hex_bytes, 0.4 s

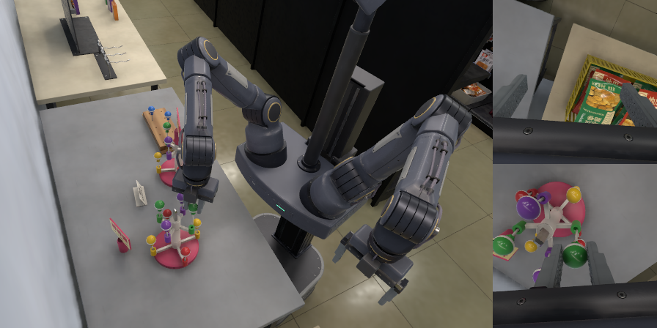R -40 814 593, -3 100 1, 97 3 -24, 27. L 333 674 342, 0 100 0, 68 0 -73, 110. Base. Camera 1068, 10 72 69, 99 -13 0

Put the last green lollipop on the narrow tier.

7F18028168397EC802CB28047FD7FE800800800000800800800
